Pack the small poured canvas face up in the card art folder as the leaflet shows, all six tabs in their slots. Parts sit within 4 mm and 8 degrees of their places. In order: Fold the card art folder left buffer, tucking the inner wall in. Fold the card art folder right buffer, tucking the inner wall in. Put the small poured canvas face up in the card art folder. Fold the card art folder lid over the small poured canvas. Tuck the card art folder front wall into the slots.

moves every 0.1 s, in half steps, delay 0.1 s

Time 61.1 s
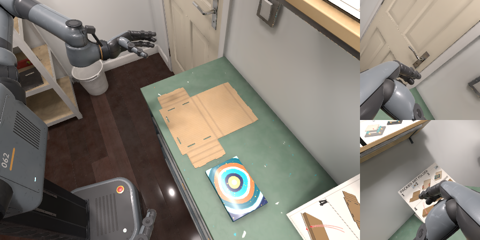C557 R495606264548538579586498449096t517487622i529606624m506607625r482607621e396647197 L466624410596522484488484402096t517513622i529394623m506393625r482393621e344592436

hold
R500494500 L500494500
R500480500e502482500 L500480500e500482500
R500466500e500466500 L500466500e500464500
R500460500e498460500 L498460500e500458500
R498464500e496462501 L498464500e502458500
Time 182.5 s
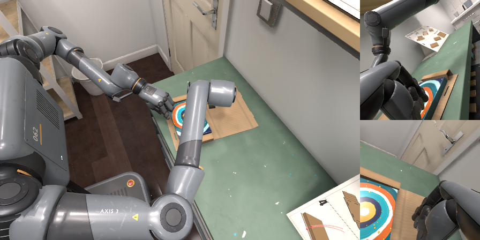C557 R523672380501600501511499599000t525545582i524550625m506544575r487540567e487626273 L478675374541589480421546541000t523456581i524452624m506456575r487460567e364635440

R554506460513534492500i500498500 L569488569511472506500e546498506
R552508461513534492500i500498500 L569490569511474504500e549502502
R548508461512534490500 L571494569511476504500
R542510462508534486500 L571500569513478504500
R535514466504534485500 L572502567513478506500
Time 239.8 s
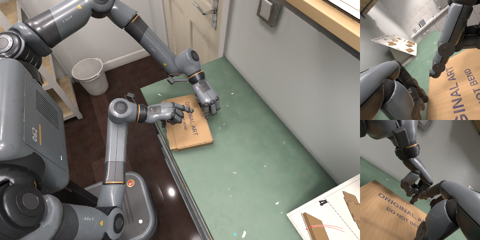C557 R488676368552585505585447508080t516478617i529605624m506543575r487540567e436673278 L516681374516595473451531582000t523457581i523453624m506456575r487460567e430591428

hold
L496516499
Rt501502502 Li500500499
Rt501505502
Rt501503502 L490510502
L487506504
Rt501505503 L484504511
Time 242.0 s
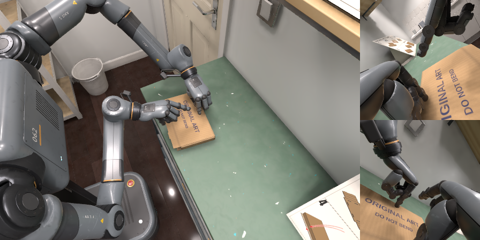C557 R486670367557582502582443503071t517487622i529605624m506543575r487540567e436673280 L509681380517595473452532581000t523456581i524450625m506456575r487460567e424590433

R515504506500500502500
R507502503
hold
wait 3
R504504501
R505504503
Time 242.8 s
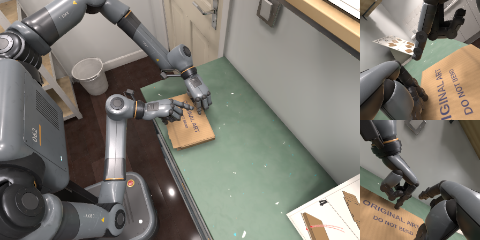C557 R488671368556583502583444503071t517487622i529605624m506543575r487540567e437672281 L509681380517595473451532581000t523456581i524450625m506456575r487460567e424590433

hold
hold
hold
Rt500514502
Rt499520503
Rt498532504
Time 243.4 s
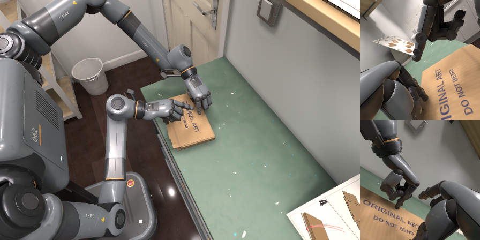C557 R489671368556583502583444503066t516492623i529605624m506543575r487540567e437672281 L509681380517595473451532581000t523456581i524450625m506456575r487460567e424590433

Rt499534503
Rt502539499
Rt506541490
Rt507535488
Rt505523489
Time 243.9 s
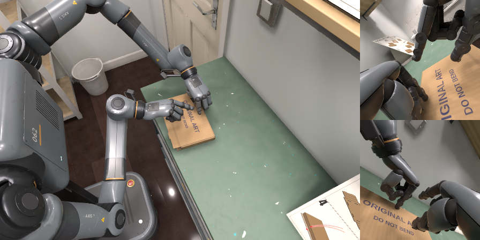C557 R489671368556583502583444503010t519548623i529605624m506543575r487540567e437672281 L509681380517595473452532581000t523456581i524450625m506456575r487460567e424590433

Rt504516487
Rt503512488
Rt503511488
Rt502507491
Rt501504495
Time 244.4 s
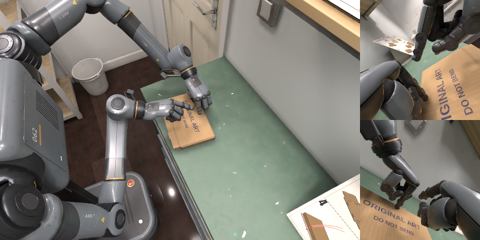C557 R489671368556583502583444503000t525571605i529605624m506544575r487540567e437672281 L509681380517595473452532581000t523456581i524450625m506456575r487460567e424590433

Rt507503498i501507497m500501502r500500501
Rt519508496i502520490m500512532r500499515
Rt528515490i503529482m500555550r499526547
Rt526521482i504531476m500599529r494577546
Rt514523476m500597495r492598518
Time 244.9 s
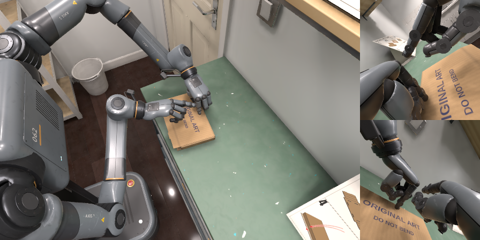C557 R489671368556583502583444503001t549582598i531627612m506571620r487547600e437672281 L509681380517595473452532581000t523456581i524450625m506456575r487460567e424590433

Rt502518481m500560476r493576489
Rt504507490i500503496m500512492
Rt503498500i499490509m500493506r499510492
Rt501485509i496461525m500453521r502484510
Rt490472512i493429526m500413500r506431513
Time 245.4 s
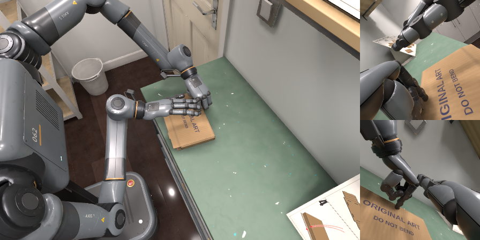C557 R489671368556583502583444503022t562599577i532633607m506642611r479639602e437672281 L509681380517595473452532581000t523456581i524450625m506456575r487460567e424590433

Rt477460508i492422512m500411469r508405481
Rt466458498m500442453r506424455
Rt473469494m500480467r502467452
Rt485484495i499492498
Rt490492493m500499494
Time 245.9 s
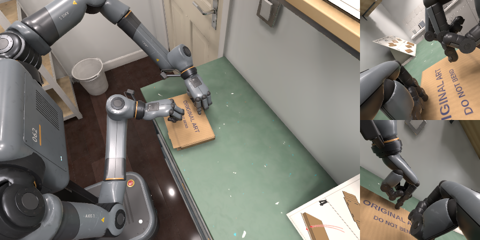C557 R489671368556583502583444503000t534550587i523542622m506544580r487540572e437672281 L509681380517595473452532581000t523456581i524450625m506456575r487460567e424590433

R502502502500498500500t491496495i500505502r500500497
R500502502498484500500t491497494i500505502
R496504501496470501500t491496496
R494504499496464501500t492496495
R496504499496462503500t492496496i501509504
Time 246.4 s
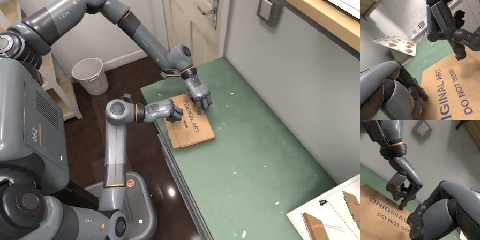C557 R488671368555583509581444517000t534545586i523537619m506544575r487540567e438672275 L509681380517595473452532581000t523456581i524450625m506456575r487460567e424590433

R496504501496462503500t493496496i501510504e524488437
R496504501498462500500t493497497i501511505
R496504501498462500500t493496496i501512505
R494504499496462503500i501513505
R496504501496462503500t494496495
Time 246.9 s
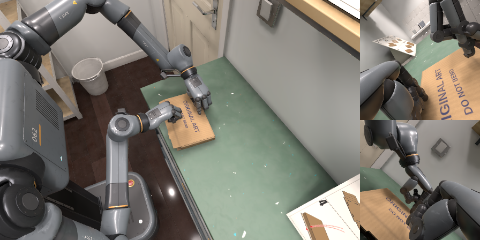C557 R486672368548584525571446546000t534543585i523535619m506544575r487540567e444669259 L509681380517595473451532581000t523456581i524450625m506456575r487460567e424590433

R496504501498462500500t494497496i501514506e533468446
R496504501498462500500t494496495
R496504501496462503500i501515506
R496504503496462503500t495496496
R496504503496462501500t495495495
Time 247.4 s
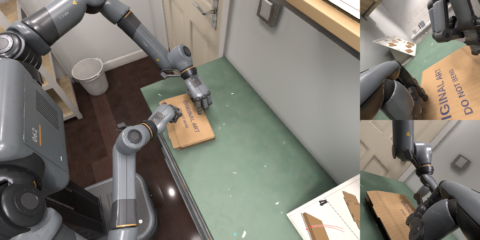C557 R483673368535586537550449570000t534542584i522535618m506544575r487540567e452660246 L509681380517595473451532581000t523456581i524450625m506456575r487460567e424590433

R498504502496462501500i501515506
R496504503496460503500
R496506503496460503500i501507503
R496506503496462503500i501507502
R498506502496462503500t498499498i500504501
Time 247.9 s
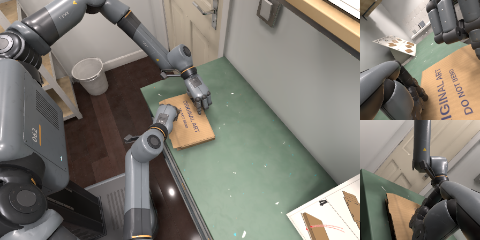C557 R481674369519588544521452585000t530541581i524549625m506544575r487540567e464646238 L509681380517595473451532581000t523456581i524450625m506456575r487460567e424590433

R498506502496462501500t498500498
R498510502496462501500t497500498 Li500503498
R496514503496462501500t497501498
R496518503496464499500i500499500
R496520501498468498500t498502498
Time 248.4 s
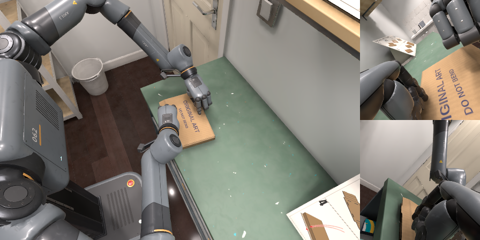C557 R479676369503589546489455589000t526541582i524551625m506544575r487540567e478625239 L509681380517595473451532581000t523456581i524450625m506456575r487460567e424590433

R500514500498480500500i500498499
Ri500497499
Rt499501499
Ri500497499
R502504502i500499500
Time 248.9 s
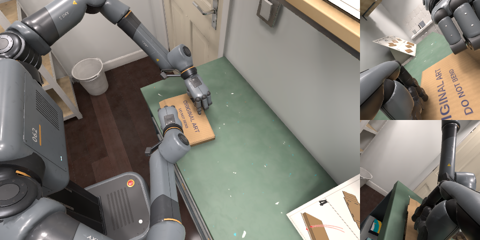C557 R479678368498589545479456587000t524543581i524549624m506544575r487540567e484614244 L509681380517595473451532581000t523456581i524450625m506456575r487460567e424590433

R504508499t500501500i500499500
R504512497
R504512497
R506512499
R504510499
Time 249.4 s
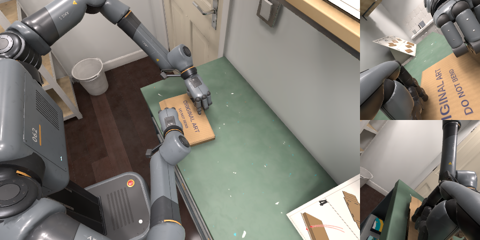C557 R479680368498589545479456587000t524544581i524548624m506544575r487540567e483615244 L509681380517595473452532581000t523456581i524450625m506456575r487460567e424590433

R502510502
hold
hold
hold
R502506502500500498500i500499500 L498512502502488502500
R502508502501500496500 L500502500502478502500i500502498
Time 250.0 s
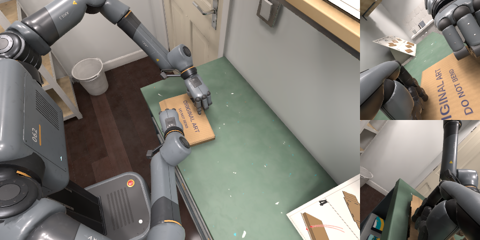C557 R479681367498589545479456587000t524544581i524548624m506544575r487540567e483616244 L509681380517595473451532581000t523456581i524450625m506456575r487460567e424590433

L504494499502484502500
Ri500499500 L508488501
L519488503
Ri500499500 L525496504
L523504506
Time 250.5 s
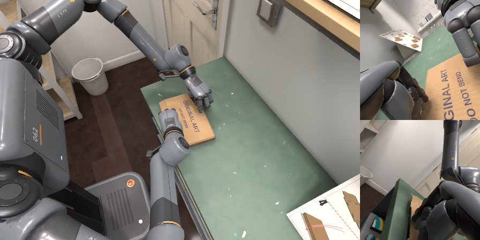C557 R479681368500589546477455587000t524544581i523547624m506544575r487540567e483617243 L510679381518595476443531576000t523456581i523453624m506456575r487460567e422589435

L517510505
L511512504
L504512501
L500514500
L500514502
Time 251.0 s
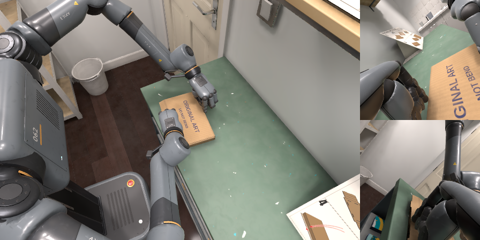C557 R479681368500589546478455587000t524544581i523547624m506544575r487540567e483617243 L514681381518595476443530576000t523456581i523453624m506456575r487460567e425591432

L500514502
hold
hold
R504510501499500496500
R506514501501500494500
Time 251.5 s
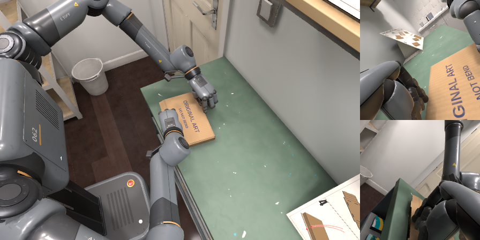C557 R479682368500589546477455587000t524544581i523547624m506544575r487540567e483617243 L514681381519595475443531576000t523457581i523453624m506456575r487460567e425592432

R508518501503500491500
R509520503502502489500
R511524502504502485500
R513526504505502481500
R517528505505502479500 L502516502i500499500
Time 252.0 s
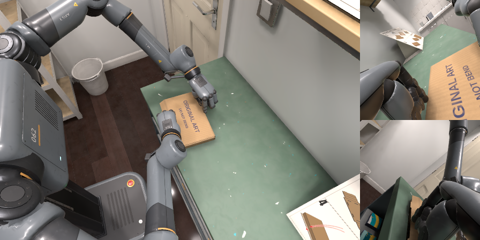C557 R479683368509586550472454584000t524543581i523547624m506544575r487540567e480623241 L514681381519595476443531576000t523457581i523453624m506456575r487460567e425592432

R521528505503502479500
R521528505500502486500 L502516502
R521524505 L502516502
hold
hold
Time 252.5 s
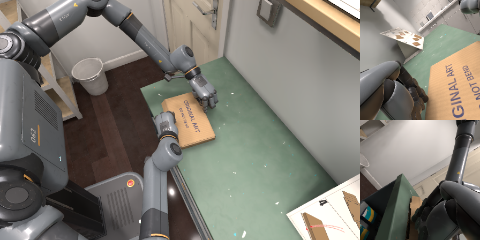C557 R480684368519583553466455582000t524543581i523547624m506544575r487540567e475631239 L515681382519595475443531576000t523457581i524452624m506456575r487460567e426592432

Ri500499500
hold
R521520507497504496500 L504516501
R523522506499504492500 L507518503
R525522506500502490500i500498499
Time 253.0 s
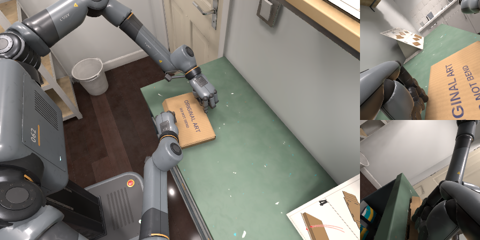C557 R480684368521582553466455582000t524544581i524549625m506544575r487540567e475631239 L515681382519595476443531576000t523457581i524452624m506456575r487460567e426592432

R523522504500502490500 L500518502500500502500
hold
Ri500495498 Li500500499
Ri499494498
hold
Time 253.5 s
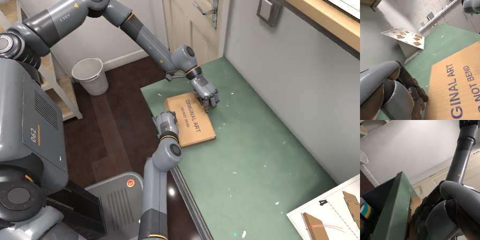C557 R481684369524580555463455581000t524544581i524550625m506544575r487540567e473634239 L516681382519595475443531576000t523456581i524452624m506456575r487460567e426593432

Ri499493497 Li500500499
Li500499500
R521514503497504496500 L496522503
R523510502497504494500i500495498 L495524505i500499500
R525508504499504492500i499492497 L494526503
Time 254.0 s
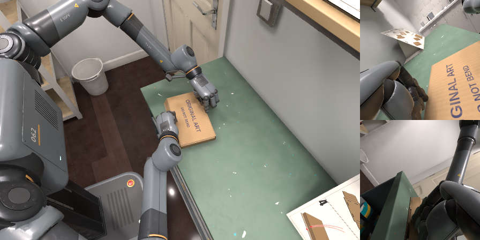C557 R481684369525580555463455581000t524544581i524549624m506544575r487540567e473635239 L516681382520595475443532576000t523456581i524450625m506456575r487460567e426593432

R527506504501502492500 L494528499i500500499
Ri499491497 Li500501499
R527506502499504494500 Li500501499
Li500502499
Li500502499
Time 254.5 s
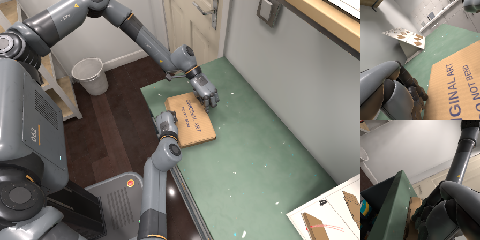C557 R482684369528578556461456581000t524544581i524548624m506544575r487540567e472636238 L516681383520595475443532575000t523456581i524449625m506456575r487460567e426593432

R525506502 Li500502499
R526506508 L489528496i500502499
R528506511499504494500 Li500503498
R532508511501504492500 L487528494
R534508506 Li500504498
R533508504499504494500
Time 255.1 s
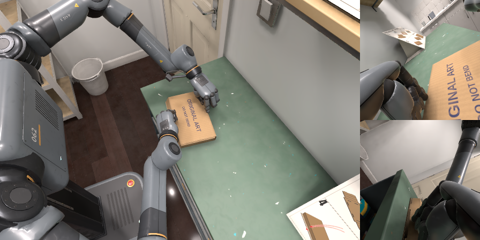C557 R482684371529577557460456581000t524543581i523547624m506544575r487540567e472637239 L516681383521595476442532575000t523456581i524448625m506456575r487460567e425593433

Li500505498
Ri500495498 Li500506497
hold
hold
R531506503500504490500 L480530491i499507497
R531504503501504484500 L476530492
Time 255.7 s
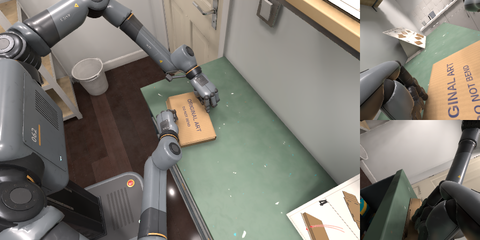C557 R482684371530577557460456580000t524543581i523547624m506544575r487540567e472637239 L516681383521595476442532575000t523456581i524448625m506456575r487460567e425593433

R529506503503506483500 L474530490i499508497
R531506503503506483500i500495498 L472530489i499509496
hold
Li499510496
Li499511496
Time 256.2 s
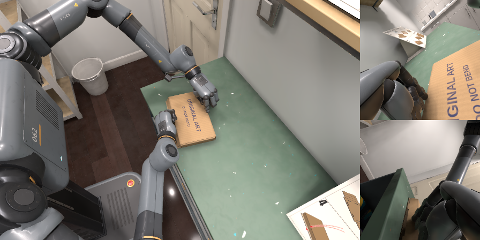C557 R482683371536572560456457579000t524543581i524548624m506544575r487540567e468642238 L516681383522595476442532574000t523456581i524447626m506456575r487460567e424593434

Li499511495
R531508503 L476530490i499512495
R525506504495506505500 L482528491i499512495
R517504505491504516500 L490524491i499513495e516498487
R513504504490504522500i500496498 L497522494i499513495
R506504501490504524500 L500520500i499511495
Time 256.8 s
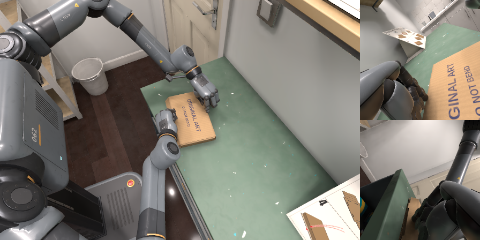C557 R482683371530577557460456581000t524543581i523547624m506544575r487540567e471638239 L517681382521595475442532575000t523456581i524451624m506456575r487460567e425593432

R504508499490502524500i500497499 L499520504i499509496
R502510500492500522500i500498499 Li499508496
R500512500493500517500i500498499 L497520507i499507496
R500512500494502515500
R502510500495502509500 Li499509496
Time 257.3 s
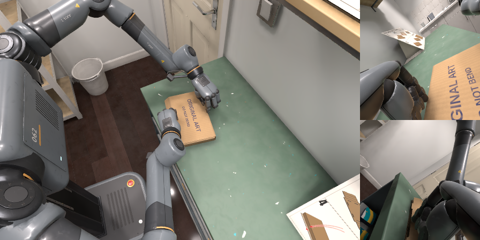C557 R481683371515585551469455584000t524543581i523547624m506544575r487540567e478629242 L517681382519595474443532576000t523456581i524452624m506456575r487460567e427592431

Ri500499499 Li499509496
Ri500499499
Ri500500499
R507506503i500500499 Li499510496
R513510502500500498500i500501500 L497524507
R519514503501500494500 L495526507
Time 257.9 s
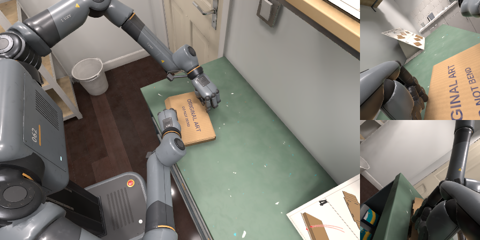C557 R481684370513586550471455584000t524543581i523547624m506544575r487540567e479628242 L517681382519595474443532576000t523456581i524452624m506456575r487460567e427592431

R523518504502500489500i500502500 L493528505i499511495
R525518506504502487500i500502500 L490528504i499511495
R525514506502502487500i500503500 L488530502
R528510507500502488500 L484530501i499511495
R530510509502504487500i500503500
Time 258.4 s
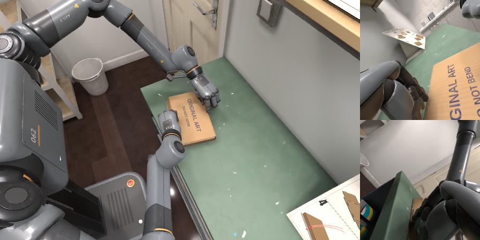C557 R482685370520582553466455582000t524543581i524548624m506544575r487540567e476632242 L517681382521595475443532575000t523456581i524450625m506456575r487460567e426592432

R532510509502504487500i500504500 Li499512495
R530510507
Ri500504501
R523508506i500505501 L485530496i499514495
Li499514494
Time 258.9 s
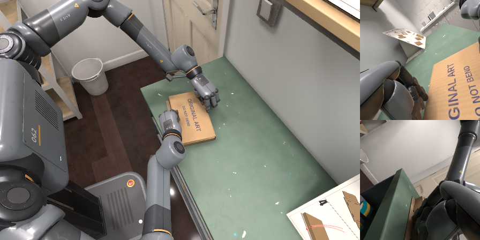C557 R484685371524580554464455582000t524543581i524548624m506544575r487540567e475634241 L517681382521595475442532575000t523456581i524449625m506456575r487460567e426593432

Li499516493
Rt499501500i500505501 Li499515494
L486528498
R515504506i500505501 L488526500
R511504504498502498500 L494524499i499514494
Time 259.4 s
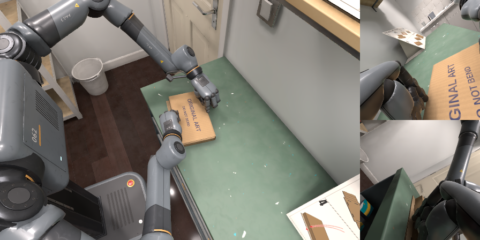C557 R484686371524581554464456582000t524544581i524549624m506544575r487540567e475634241 L517681382521595475442532575000t523456581i524452624m506456575r487460567e426593432

R507502505498502500500 L498522500i499515493
R501502504498502502500t499501499i500505501 L500518502
R494498501497500507500 L501508504
R488490500496500513500 L499494508
R492478499496500515500i500499500 L494476515i499510495
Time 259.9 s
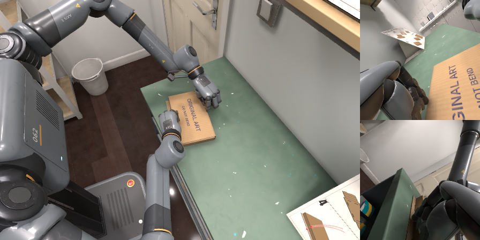C557 R483686371522582552466456583000t523544580i524550625m506544575r487540567e475634241 L518681382519595475443531576000t523456581i523459621m506456575r487460567e427592431

R500468500494498515500t501500500i500497499 L486458523500496498500i499506497
R506468501495498517500 L468458538497482494500i500499501
R511472504495500517500 L452466551494472491500i500497501
R518484509494500515500 L443472558492466489500i500496502
R524496512494500513500 L443474556492466489500
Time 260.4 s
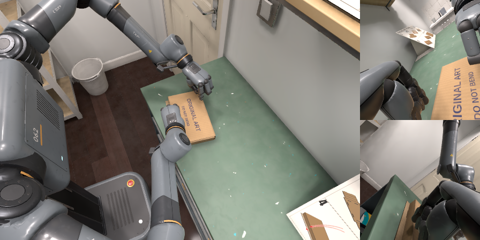C557 R484678371509587548473455585000t524544580i523547624m506544575r487540567e482620244 L510671392527593476433536565000t523456581i523457622m506456575r487460567e413588440

R521504507497500509500 L450480549494472491500i500499500
R513506502499500504500 L461484535497478492500i500499500
R510506500499500504500 L468486528497480494500i500499500
R508508501499500504500 L469486530495480495500i500500501
R502508502 L467486534495480495500i500501500
